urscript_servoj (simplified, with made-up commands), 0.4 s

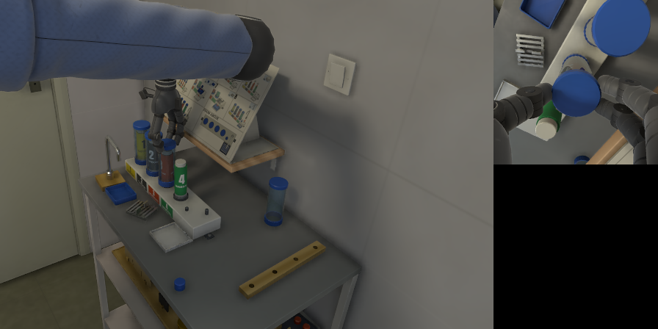R joints 78 23 -88 77 -84 -11 144, 861 -98 201, 0 0 -100, 100 -2 0, 48, tips 0 -37 176, 15 34 177, -15 34 178. Torso joints 917. Base. Camera -124 -708 814, 81 28 -51, 37 -92 8
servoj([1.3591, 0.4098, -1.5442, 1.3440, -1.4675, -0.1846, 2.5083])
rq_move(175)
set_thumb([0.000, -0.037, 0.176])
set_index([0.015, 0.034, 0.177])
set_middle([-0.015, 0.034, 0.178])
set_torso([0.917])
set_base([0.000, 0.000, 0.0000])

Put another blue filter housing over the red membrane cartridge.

servoj([1.3781, 0.4083, -1.5783, 1.3456, -1.4457, -0.1609, 2.6832])
rq_move(166)
set_thumb([0.000, -0.040, 0.176])
set_index([0.015, 0.037, 0.177])
set_middle([-0.015, 0.037, 0.178])
